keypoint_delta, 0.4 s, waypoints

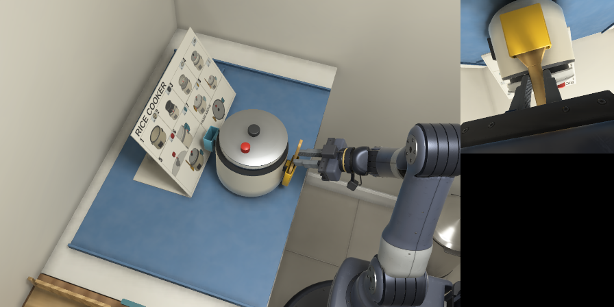R 195 1165 720, -85 43 32, -35 1 -94, 22. Base. Camera 2199, 0 85 53, 100 0 0

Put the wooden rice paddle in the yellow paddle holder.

R501500501503500510495501487 B500500500
